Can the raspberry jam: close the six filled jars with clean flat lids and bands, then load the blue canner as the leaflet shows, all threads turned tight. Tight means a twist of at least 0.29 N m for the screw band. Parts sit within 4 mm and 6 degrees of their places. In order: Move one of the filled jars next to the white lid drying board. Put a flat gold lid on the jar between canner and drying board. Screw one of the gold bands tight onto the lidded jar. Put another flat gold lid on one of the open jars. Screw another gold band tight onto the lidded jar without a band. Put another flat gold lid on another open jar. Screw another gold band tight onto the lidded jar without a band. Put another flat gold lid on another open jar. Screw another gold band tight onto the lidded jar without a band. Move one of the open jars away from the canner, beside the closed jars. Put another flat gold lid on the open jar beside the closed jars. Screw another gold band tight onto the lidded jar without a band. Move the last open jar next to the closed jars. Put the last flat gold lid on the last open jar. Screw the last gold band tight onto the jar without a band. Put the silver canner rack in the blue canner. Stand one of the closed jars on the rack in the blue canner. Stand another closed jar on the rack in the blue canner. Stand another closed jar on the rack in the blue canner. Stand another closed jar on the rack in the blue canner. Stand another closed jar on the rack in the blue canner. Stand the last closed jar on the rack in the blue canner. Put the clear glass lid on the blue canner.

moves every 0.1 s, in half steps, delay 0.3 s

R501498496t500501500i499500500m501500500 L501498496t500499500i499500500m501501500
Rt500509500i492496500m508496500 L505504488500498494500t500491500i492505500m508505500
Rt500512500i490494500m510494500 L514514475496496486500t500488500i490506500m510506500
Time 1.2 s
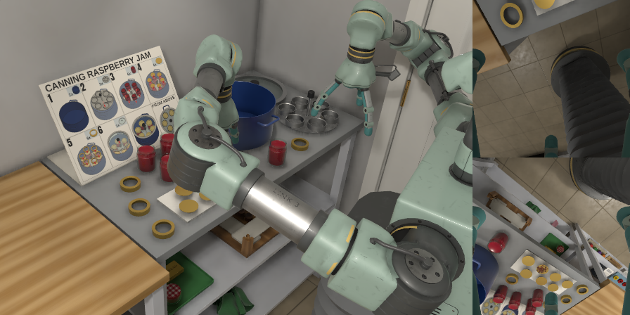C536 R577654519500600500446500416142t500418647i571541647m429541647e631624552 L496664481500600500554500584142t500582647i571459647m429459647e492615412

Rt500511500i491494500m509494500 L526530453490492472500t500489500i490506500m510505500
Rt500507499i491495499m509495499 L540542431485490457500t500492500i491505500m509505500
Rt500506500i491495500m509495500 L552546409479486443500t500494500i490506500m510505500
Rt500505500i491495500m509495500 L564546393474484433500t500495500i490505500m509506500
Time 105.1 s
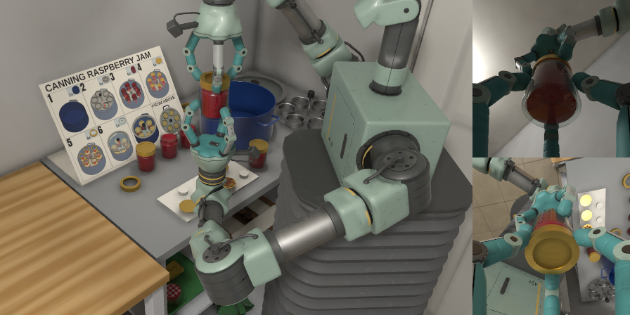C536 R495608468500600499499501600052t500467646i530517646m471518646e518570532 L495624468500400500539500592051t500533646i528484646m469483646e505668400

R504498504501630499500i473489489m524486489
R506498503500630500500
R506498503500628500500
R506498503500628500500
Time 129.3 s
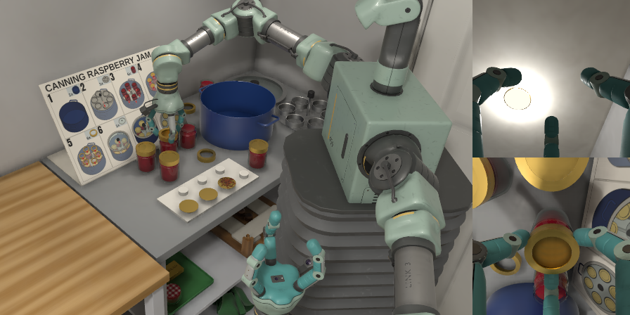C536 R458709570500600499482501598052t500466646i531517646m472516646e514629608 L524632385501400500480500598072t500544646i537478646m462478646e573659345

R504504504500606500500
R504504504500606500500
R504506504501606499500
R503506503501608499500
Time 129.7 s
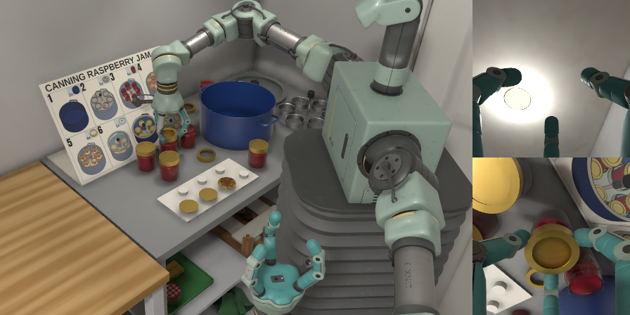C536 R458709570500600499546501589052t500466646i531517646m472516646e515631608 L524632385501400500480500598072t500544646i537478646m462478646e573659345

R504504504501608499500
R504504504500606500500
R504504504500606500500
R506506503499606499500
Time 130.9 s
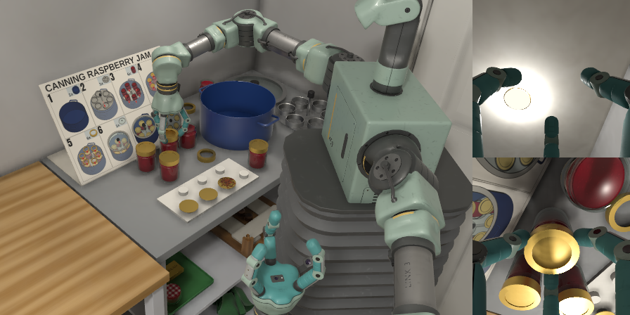C536 R458710570500600500570500429052t500466646i531517646m472516646e515637610 L524632385501400500480500598072t500544646i537478646m462478646e573659345

R504506501499608499500
R504506501499606499500
R506504500500594500500
R504504498500578500500
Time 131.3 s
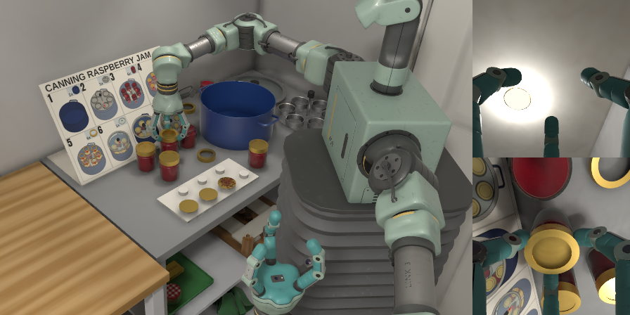C536 R458710570500600500504500400052t500466646i531517646m472516646e516641610 L524632385501400500480500598072t500544646i537478646m462478646e573659345

R504504498500552500500
hold
R503504500499508499500
hold
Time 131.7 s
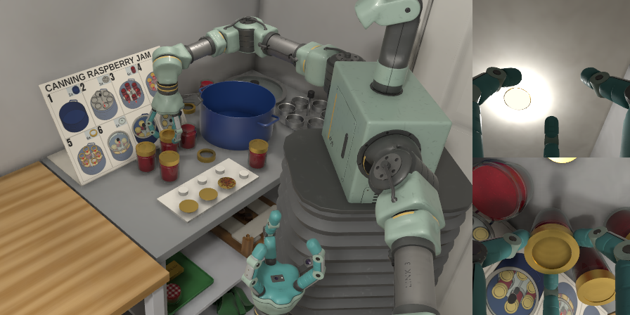C536 R458710570500600500455500411052t500466646i531517646m472516646e516643610 L524632385501400500480500598072t500544646i537478646m462478646e573659345

hold
R503484500
R505460497500496500500t500517494i480488493m518487493
R509426484500476500500
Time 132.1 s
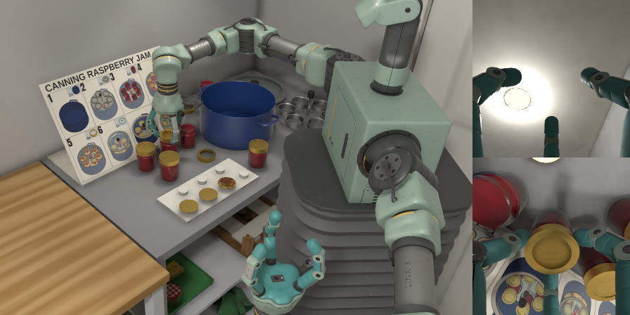C536 R458710570500600500445500416052t500466646i531517646m472516646e516643610 L524632385501400500480500598072t500544646i537478646m462478646e573659345

R514398467500452500500
R524380444500426500500t500516494i482488493m518489493
R529378426500408500500
R531386418500396500500
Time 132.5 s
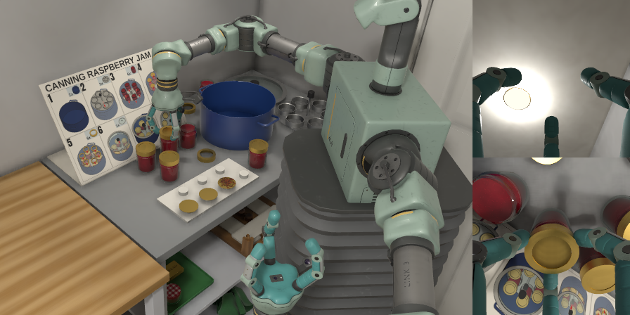C536 R458705570500600500449500414052t500466646i530518646m471516646e516640610 L524632385500400500480500598072t500544646i537478646m462478646e573659345

R531398418500392500500
R531406420500392500500
R531414423500392500500
R531418426500392500500
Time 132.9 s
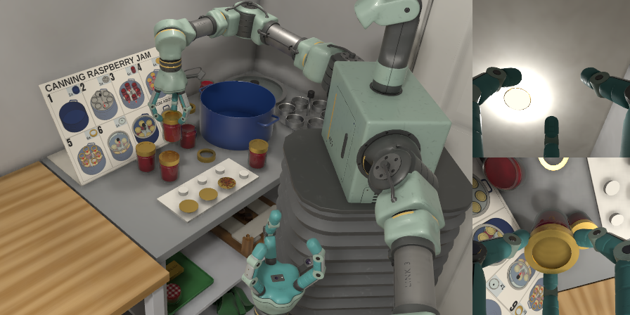C536 R463682556500600500508500400052t500466646i530518646m471516646e512626605 L524632385501400500480500598072t500544646i537478646m462478646e573659345

R530422428500392500500
R529426429500392500500
R527428431500390500500
R527430431499390499500
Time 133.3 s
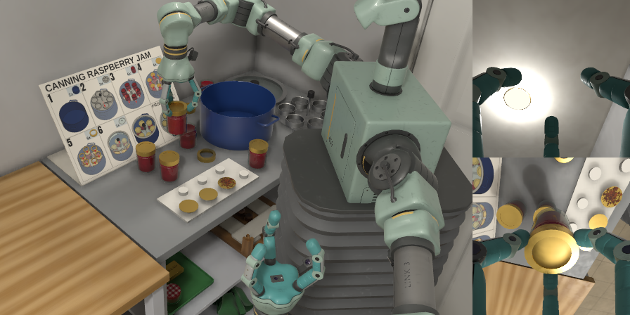C536 R468667542500600500569500428052t500466646i530518646m471516646e509615598 L524632385501400500480500598072t500544646i537478646m462478646e573659345

R527430431499392499500 L503500503
R529432432500392500500 L499510513500504500500
R530432430500392500500 L493520529500508500500
R529432429500390500500 L482522559500514500500
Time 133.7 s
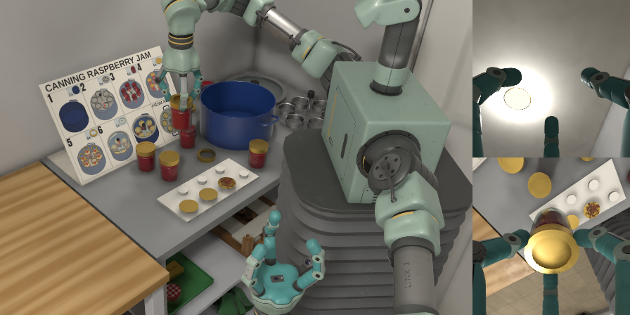C536 R472656530500600500598500480052t500466646i530518646m471516646e507607591 L524632385501400500480500598072t500544646i537478646m462478646e573659345

R529432429500390500500 L471518589500518500500
R529432429500392500500i483487493m518490493 L461510618500524500500
R530432428500392500500 L453504636499528499500e380546556
R531430423499392499500 L451500644497530500500e369538568
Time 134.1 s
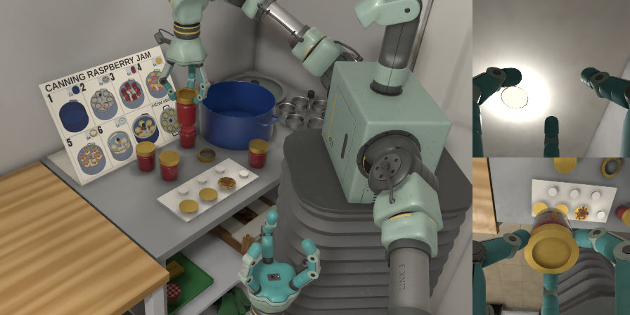C536 R478643515500600500585500553052t500466646i530518646m471516646e506594578 L522635391500400500485500599072t500544646i537478646m462478646e566665348

R533430422499390499500 L452496646497530500500e368532581
R535426416500390500500 L452496646497528500500e372528592
R538424410499390501500 L452496646499528499500
R540420402499392501500 L452496646499530499500
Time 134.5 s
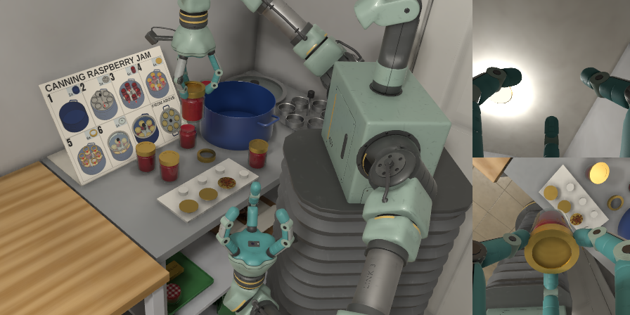C536 R482632503500600501540499592052t500466646i530517646m471516646e506587568 L515637411500400499500499600072t500544646i537478646m462478646e550672356

R543418396499396499500 L451496647499530499500
R540426402500410500500 L451492647497530500500e398502629
R536438412500428500500 L454486641497528500500e409490625
R528460436499450501500 L464462615499524499500e423466600
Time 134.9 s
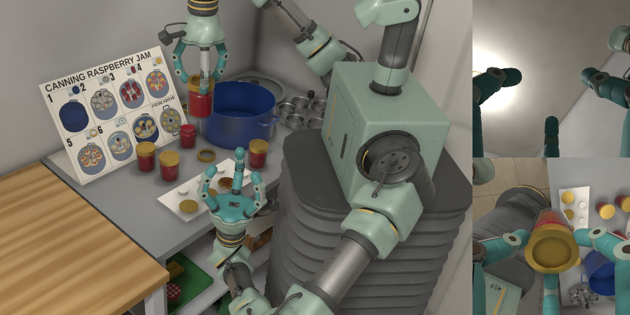C536 R489617484500600500465500594052t500466646i530517646m471516646e512575546 L504637441500400499521499598072t500544646i537478646m462478646e523678380

R519478458499470501500 L473442584499518499500
R512492481500486500500 L485434546499510499500
L495444520i500501500
L502464504t500496500i495504500m506503500
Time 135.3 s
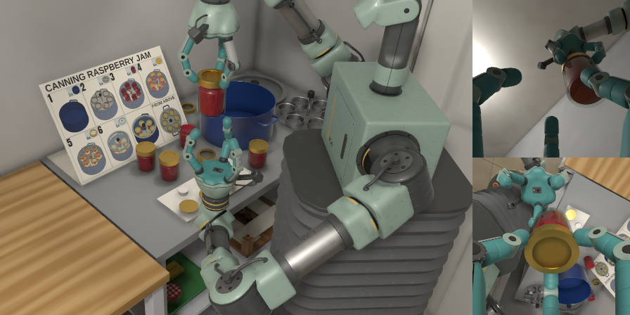C536 R494608469500600500430500571052t500466646i530517646m471516646e517570532 L497633464500400499537499593072t500544646i537478646m462478646e509674399

L503482500t500497500i498502500m503501500
Lt500495500i496502500m504502500
Lt500496500i496502500m504502500
Lt500495500
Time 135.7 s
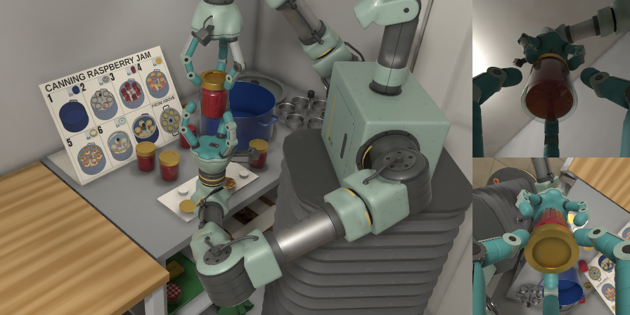C536 R495607467500600501427500568052t500466646i530517646m471516646e518570530 L495624468500400500539500592067t500542646i535480646m464480646e506669400

Lt500496500i496502500m504502500
Lt500496500i496502500m501500500
Lt500496500i501500500m499500500
Lt500496500
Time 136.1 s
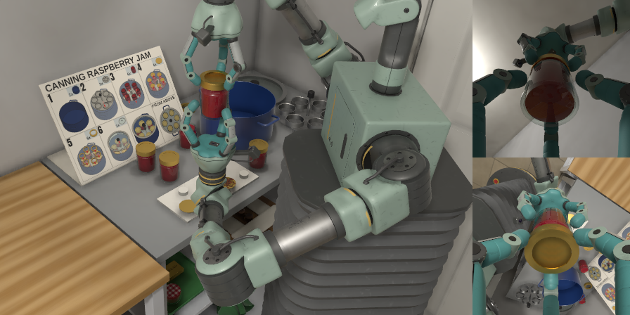C536 R495607467500600501427500568052t500466646i530517646m471516646e518570530 L495624468500400500539500592058t500536646i532482646m468481646e506669400

R503496503497504500500t500518494i480486491m520487491 Lt500497499i494503499m506503499
R503498503499522501500t500519493i478485490m522486490 Lt500492497i486508496m515508496
R503498503500548500500t500520493i477485490 Lt500486495i480512492m522512492
R503500503500582500500m522486490 Li480512492
